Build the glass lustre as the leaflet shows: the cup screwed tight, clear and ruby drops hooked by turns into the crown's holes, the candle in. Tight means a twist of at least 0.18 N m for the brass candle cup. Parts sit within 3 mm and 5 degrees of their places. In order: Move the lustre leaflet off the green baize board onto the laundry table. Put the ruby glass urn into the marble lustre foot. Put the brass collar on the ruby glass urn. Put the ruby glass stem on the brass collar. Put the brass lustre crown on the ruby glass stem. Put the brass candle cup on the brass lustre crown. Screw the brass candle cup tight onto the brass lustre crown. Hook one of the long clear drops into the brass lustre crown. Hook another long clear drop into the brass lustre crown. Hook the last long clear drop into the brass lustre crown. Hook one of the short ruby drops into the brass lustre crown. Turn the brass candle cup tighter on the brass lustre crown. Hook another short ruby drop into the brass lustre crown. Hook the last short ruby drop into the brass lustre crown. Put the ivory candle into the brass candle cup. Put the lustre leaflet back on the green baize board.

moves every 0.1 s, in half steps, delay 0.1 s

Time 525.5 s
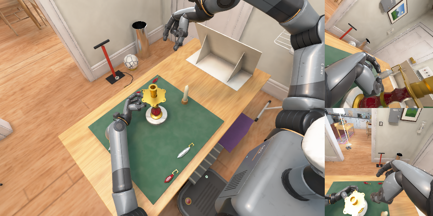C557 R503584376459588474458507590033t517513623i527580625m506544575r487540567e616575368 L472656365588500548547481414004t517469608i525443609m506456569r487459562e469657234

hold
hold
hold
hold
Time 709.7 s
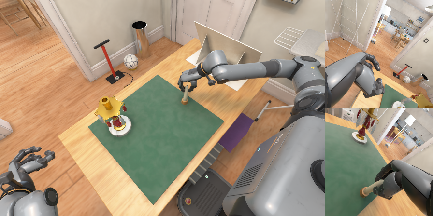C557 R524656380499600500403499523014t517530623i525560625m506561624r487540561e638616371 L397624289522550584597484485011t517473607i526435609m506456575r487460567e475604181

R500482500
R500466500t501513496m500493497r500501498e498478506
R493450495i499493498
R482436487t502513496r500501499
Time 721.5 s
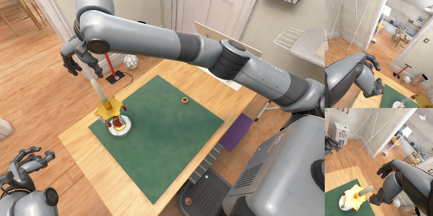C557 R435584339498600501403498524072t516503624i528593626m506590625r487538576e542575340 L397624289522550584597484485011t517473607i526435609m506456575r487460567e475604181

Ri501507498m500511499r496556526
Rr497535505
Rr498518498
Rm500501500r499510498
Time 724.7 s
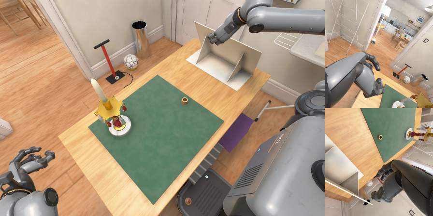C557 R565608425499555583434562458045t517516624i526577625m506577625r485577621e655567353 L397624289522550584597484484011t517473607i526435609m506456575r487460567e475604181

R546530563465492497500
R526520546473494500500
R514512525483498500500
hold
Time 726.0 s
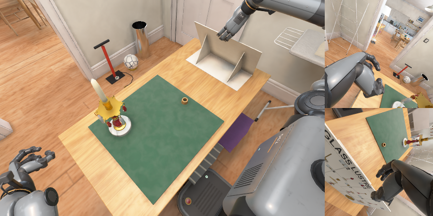C557 R577615439495576565438549438045t517516624i526577625m506577625r485577621e651572360 L397624289522550584597484485011t517473607i526435609m506456575r487460567e475604181

R504530522
R509536521
R514538518
R517538514
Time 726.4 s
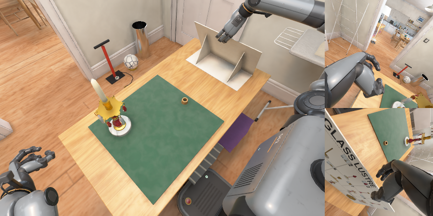C557 R577621444495576565438549438045t517516624i526577625m506577625r485577621e649573362 L397624289522550584597484485011t517473607i526435609m506456575r487460567e475604181

R515534513
R511528513
R507516507
hold
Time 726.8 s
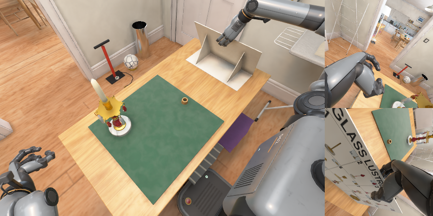C557 R581629447495576565438549438045t517516624i526577625m506577625r485577621e649574363 L397624289522550584597484485011t517473607i526435609m506456575r487460567e475604181

hold
Rt500503500i500496500m500497500r500497500
Rt500505500i499494500m500495500r500495500
Rt500505500i499494500m500495500r500495500
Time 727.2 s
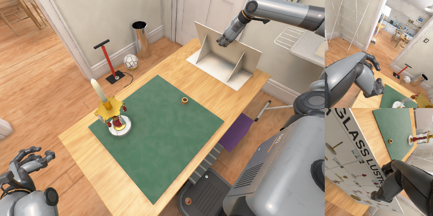C557 R581629447495576565438549438044t517517624i526576625m506577625r485577621e649575363 L397624289522550584597484485011t517473607i526435609m506456575r487460567e475604181

Rt500505500i499494500m500495500r501494500
Rt500505500i499494500m500495500r501494500
Rt500505500i499494500m500495500r501494500
Rt500505500i499493500m500495500r501494500
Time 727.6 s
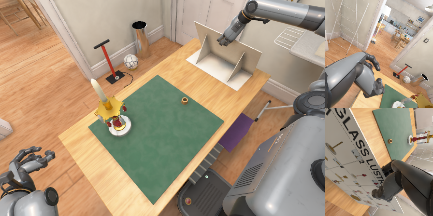C557 R581629447495576565438549438030t517523624i525568625m506570625r485569621e649575363 L397624289522550584597484485011t517473607i526435609m506456575r487460567e475604181

Rt500505500i499493500m500495500r501494500
Rt500505500i499493500m500495500r501494500
Rt500505500i499493500m500495500r501494500
Rt500506500i499493500m500495500r501494500
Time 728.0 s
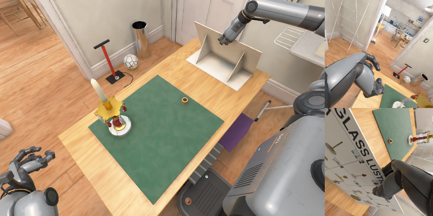C557 R581629447495576565438549438017t517529624i525560625m506564625r486562621e649575363 L397624289522550584597484485011t517473607i526435609m506456575r487460567e475604181

Rt500506500i499493499m500495500r501494499
Rt500506500i500498499m500495500r501494499
Rt500506500m500495500
Rt500506500m500495500r500497500
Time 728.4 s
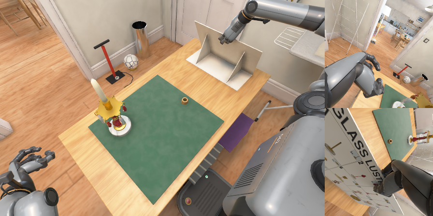C557 R581629447495576565438549438004t517535624i524554625m506558625r487554621e649575363 L397624289522550584597484485011t517473607i526435609m506456575r487460567e475604181

Rt500502499i500498499m500500499r500499500
Rt501513495i499491497m500498498r500497499
Rt503524489i499485494m500494496r500495498
Rt504530485i499482492m500492496r500494497
R502498501
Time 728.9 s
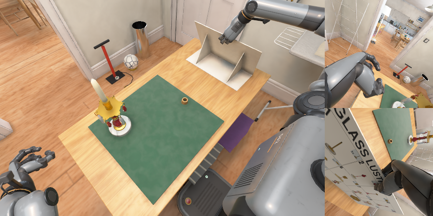C557 R581629447495576565438549438000t517539623i524553625m506554624r487554621e649575363 L397624289522550584597484485011t517473607i526435609m506456575r487460567e475604181

R511492508497500505500
R520488520490500510500
R531484529486500512500
R534482534485502514500
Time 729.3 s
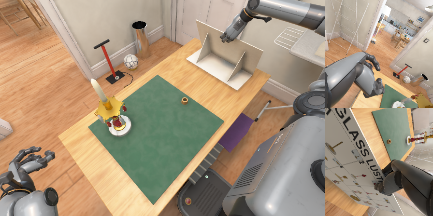C557 R583628449492578563437545437000t516540623i524553625m506554624r487554621e648575364 L397624289522550584597484485011t517473607i526435609m506456575r487460567e475604181

R536480536484502516500
R536482536486500517500
R534482534487500515500e467512526
R532478530486502512500
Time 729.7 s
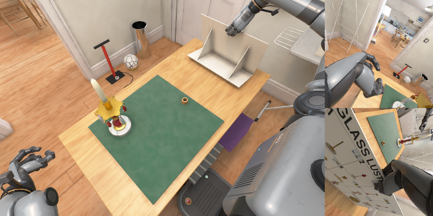C557 R590624456483583553433530432000t516540623i524553625m506554624r487554621e644578368 L397624289522550584597484485011t517473607i526435609m506456575r487460567e475604181

R522464521490502510500
R510450510
R503436502
R501434498500500500500
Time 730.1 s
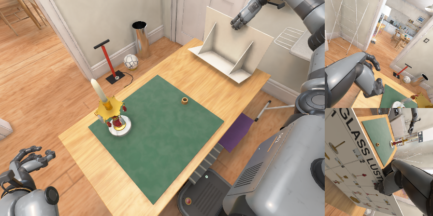C557 R595617461477585547431519431000t516540623i524554625m506554623r487553621e637580372 L397624290522550584597484485011t517473607i526435609m506456575r487460567e475604181

R501444498
R498460499t505528487i498481491
R500478500
hold
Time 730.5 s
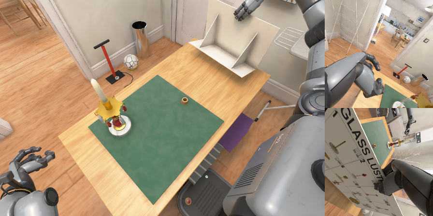C557 R595606461477585547431519431000t517540623i524554625m506554623r487553621e633578374 L397624289522550584597484485011t517473607i526435609m506456575r487460567e475604181

hold
hold
hold
R494496491500496500500
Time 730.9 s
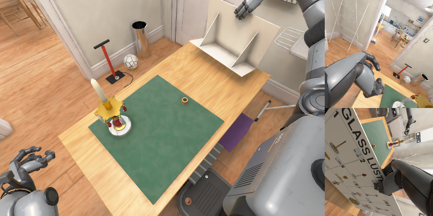C557 R595605461477585547431519431000t517540623i524554625m506553623r487552621e633578374 L397624289522550584597484485011t517473607i526435609m506456575r487460567e475604181

R486494482500490500500
R475492473500484500500
R468492465498478499500
R459490454498470499500
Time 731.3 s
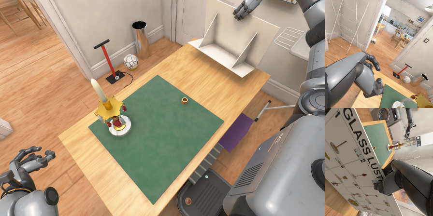C557 R592604458474585545436520426000t517540623i524554625m506553623r487552621e634577373 L397624289522550584597484485011t517473607i526435609m506456575r487460567e475604181

R450490447498464499500
R446488442497460498500
R442488437496458499500e490494503
R439488434496458499500e490494500
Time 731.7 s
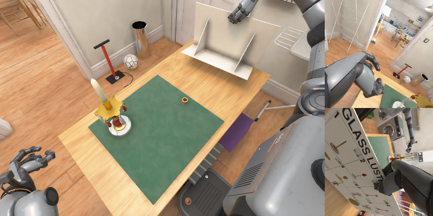C557 R581603447465586536457519412000t517540623i524554625m506553623r487552620e634577373 L397624289522550584597484485011t517473607i526435609m506456575r487460567e475604181

R438488431498458499500e489498505
R440492430498458499500e488502506
R438494429497458500500e485502507
R434494424497458500500e483500507
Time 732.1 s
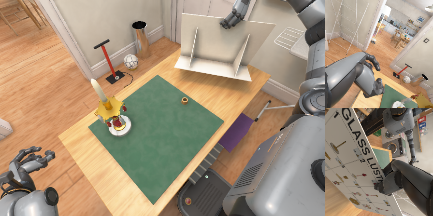C557 R568601432456587523487519403000t517540623i524554625m506553623r487552620e632577374 L397624289522550584597484485011t517473607i526435609m506456575r487460567e475604181

R434496421498458499500e481502506
R433498415498456499500e473502510
R433498415499456502500e470502511
R433498418499458502500
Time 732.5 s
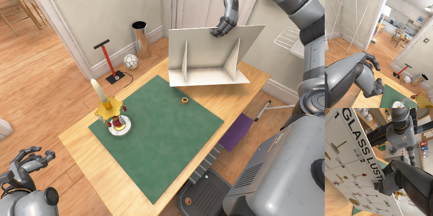C557 R553601414452588507519518403000t517540623i524554625m506553623r487552620e628577375 L397624289522550584597484485011t517473607i526435609m506456575r487460567e475604181

R434498416500460500500
R435498419500462500500
R436500420497464500500
R438502421497466500500e450504508
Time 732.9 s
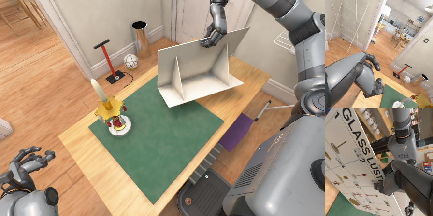C557 R539601395452588492547518414000t517540623i524554625m506553623r487552620e619578378 L397624289522550584597484485011t517473607i526435609m506456575r487460567e475604181

R439502420500468500500e447498506
R439500420500468500500e438500505
R439500420499468502500e434506502
R439502424499472502500e435502498
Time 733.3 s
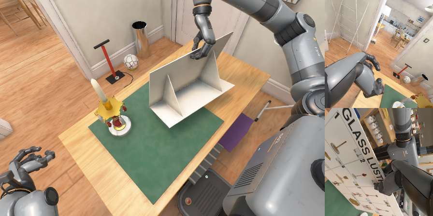C557 R526601378456588480567517428000t517540623i524554625m506553623r487552620e607579380 L397624289522550584597484485011t517473607i526435609m506456575r487460567e475604181

R442502429499476502500e435500495
R444500433500480500500e435498491
R446500437500484500500
R449500441499490502500
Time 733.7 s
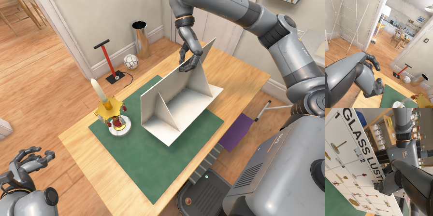C557 R513602362461588472580517442000t517540623i524554625m506553623r487552620e593579379 L397624289522550584597484485011t517473607i526435609m506456575r487460567e475604181

R448500446499494502500t504527487i498480490m500494497
R450500450
R452502451e454494482
R453502452e455490480
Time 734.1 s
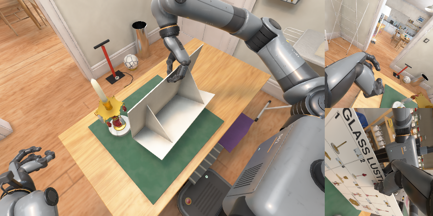C557 R501603349463588470583517447000t517540623i524554625m506553623r487552620e580580375 L397624289522550584597484485011t517473607i526435609m506456575r487460567e475604181

R453500452e455494477
R453500452e451496475
R454500455e457498474
R459504461e463498476
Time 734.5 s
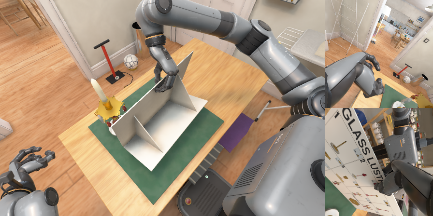C557 R491603339463588470583517446000t517540623i524554625m506553623r487552620e570578370 L397624289522550584597484485011t517473607i526435609m506456575r487460567e475604181

R469508468
R481514479
R489518487
R495522494
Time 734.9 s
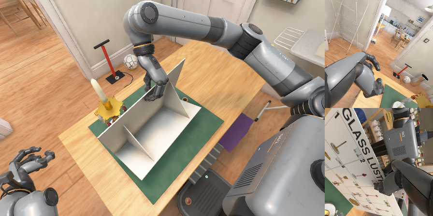C557 R483605332462588470583517446000t517540623i524554625m506553623r487552620e563579366 L397624289522550584597484485011t517473607i526435609m506456575r487460567e475604181

R498522496
R500522497
R500520500
R502512501
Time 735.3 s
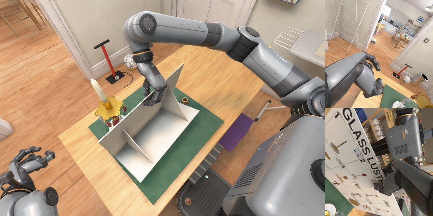C557 R482611331462587470583517446000t517540623i524554625m506553623r487552620e562582366 L397624289522550584597484485011t517473607i526435609m506456575r487460567e475604181

hold
hold
hold
hold
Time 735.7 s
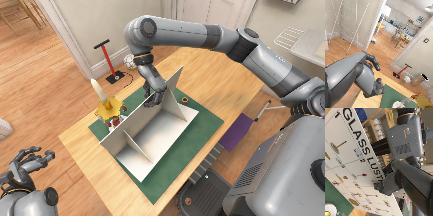C557 R482612331462587470583517446000t517540623i524554625m506553623r487552620e563583367 L397624289522550584597484485011t517473607i526435609m506456575r487460567e475604181

R503508507
R505518513
R508522516501500498500e510504507
R512520514e511500508
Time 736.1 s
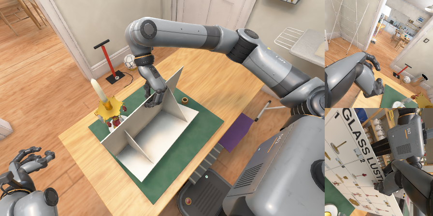C557 R482615332462587470583517446000t517540623i524554625m506553623r487552620e563584367 L397624289522550584597484485011t517473607i526435609m506456575r487460567e475604181

R510518507502500501500
R510516497503500502500
R518512486505500506500
R528512478509500511500
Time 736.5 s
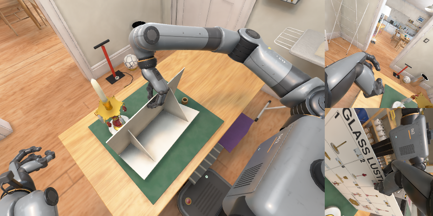C557 R484619334462588471583518447000t517540623i524554625m506553623r487552620e566585369 L397624289522550584597484485011t517473607i526435609m506456575r487460567e475604181

R534514473512500514500
R534516473512500514500
R531516473511500513500
R527516475509500511500e534496514
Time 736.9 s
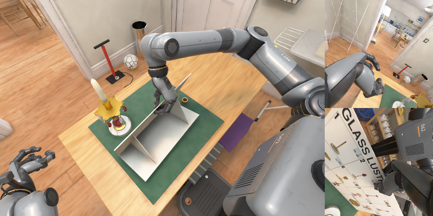C557 R491622328453586478580531449000t517540623i524553625m506553623r487552620e574585374 L397624289522550584597484484011t517473607i526435609m506456575r487460567e475604181

R526516477509500511500e531494512
R525516479509500511500e527496510
R521516481509500511500
R519512484509500509500
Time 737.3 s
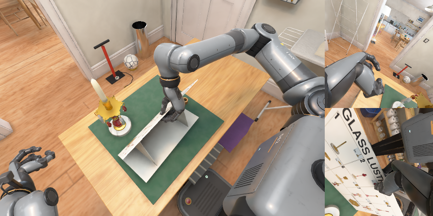C557 R497625323445582485577542451000t517540623i524553625m506553623r487552620e581584376 L397624289522550584597484484011t517473607i526435609m506456575r487460567e475604181

R511506491
hold
R501500498t504527488i498479490m500495498
hold
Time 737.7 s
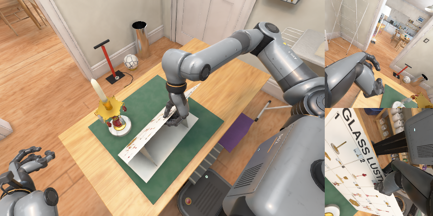C557 R499626322442581488575547453000t517540623i524553625m506553623r487552620e583584377 L397624289522550584597484485011t517473607i526435609m506456575r487460567e475604181

hold
R500502500t502514495i499489496m500498499r500498499
Rt500501500i500501500m500501500r500501500
Rt500499500
Ri500502500m500502500r500502500
Rt500499499i500502500m500502500r500503500
Rt500498499i500503500m500503500r500503500
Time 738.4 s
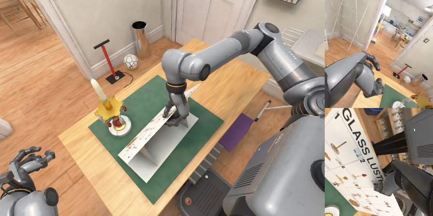C557 R499627322442581488575546453002t517537624i524555625m506555624r487553620e583584377 L397624289522550584597484485011t517473607i526435609m506456575r487460567e475604181

Rt500492499i501509499m500509500r499509500
Rt500485500i501513500m500513501r499511500
Rt500484500i502516500m500516501r499514501
Rr499511501
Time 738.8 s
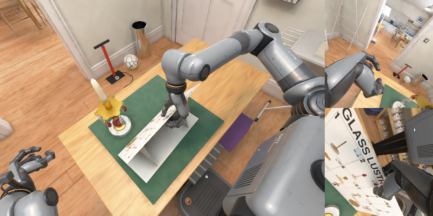C557 R499627321442581488575546453023t517526623i525566625m506566624r486564620e583584377 L397624289522550584597484485011t517473607i526435609m506456575r487460567e475604181

Rt500495500m500507500r499509500
hold
Ri500501500m500501500r500503500
hold
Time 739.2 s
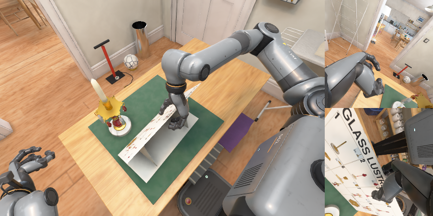C557 R499627321442581488575546453040t516519623i526575625m506575624r485575621e583584377 L397624289522550584597484485011t517473607i526435609m506456575r487460567e475604181

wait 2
R506484495
R514466488
R520452482
R522446483t500497500i500503500m500503500r500503500
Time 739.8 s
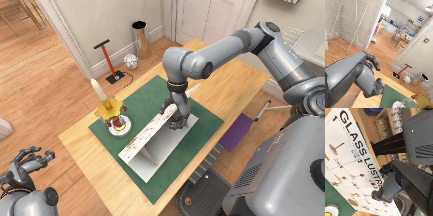C557 R500623320442581488575546453040t516518623i526575625m506575625r485575621e584583377 L397624289522550584597484485011t517473607i526435609m506456575r487460567e475604181

R526442491t500492500i501508500m500508500r499508500e516470499
R531440505t500486500i501513500m500513500r499513500
R537438521i501512500m500512500r499512500
R539440535m500507500
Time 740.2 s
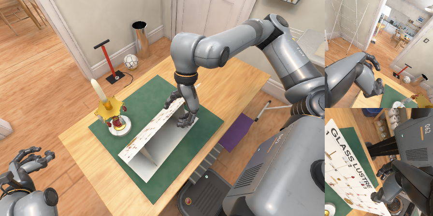C557 R506611319442581488575547453055t516511623i527583625m506583625r484583621e587577377 L397624289522550584597484485011t517473607i526435609m506456575r487460567e475604181

R532452535
R523468526
R511484513
hold
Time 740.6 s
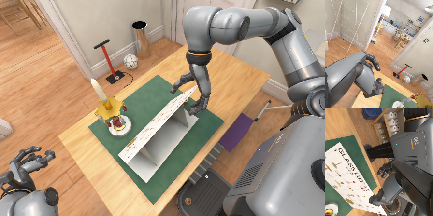C557 R513601325442581488575547453069t516504623i528590625m506590625r484590621e595575378 L397624289522550584597484485011t517473607i526435609m506456575r487460567e475604181

hold
hold
hold
R502500501
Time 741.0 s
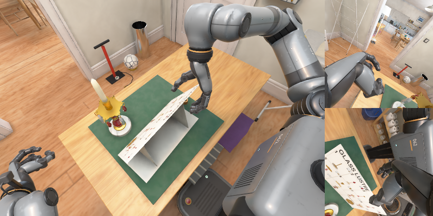C557 R513600325442581488575546453069t516504623i528590625m506590625r484590621e595574378 L397624289522550584597484485011t517473607i526435609m506456575r487460567e475604181

hold
hold
hold
hold
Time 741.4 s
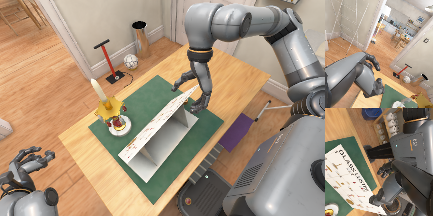C557 R513600325442581488575546453069t516504623i528590625m506590625r484590621e595574378 L397624289522550584597484485011t517473607i526435609m506456575r487460567e475604181

hold
hold
hold
hold
